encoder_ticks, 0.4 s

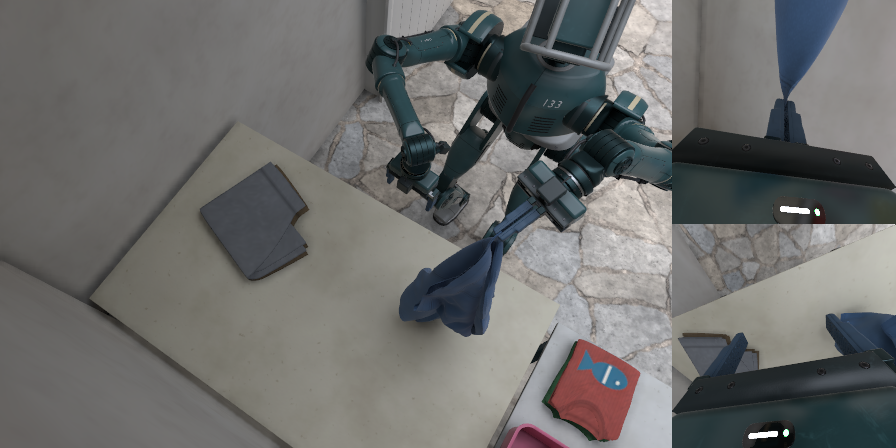R joints 116 19 -98 74 -67 98 -125, 506 -82 284, 0 0 -100, 0 100 0, 110. L joints 139 24 -96 51 -81 59 -164, 632 166 657, 91 -27 -32, 29 96 1, 3. Torso joints 339. Base. Camera 1043 190 1498, -27 -27 -92, -65 76 -4
3367,2269,939,2893,1288,3162,624,110,3628,2324,955,2629,1130,2722,180,3,339,0,0,2048

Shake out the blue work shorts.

3367,2269,939,2894,1288,3162,624,110,3628,2325,955,2631,1129,2721,181,3,339,0,0,2048
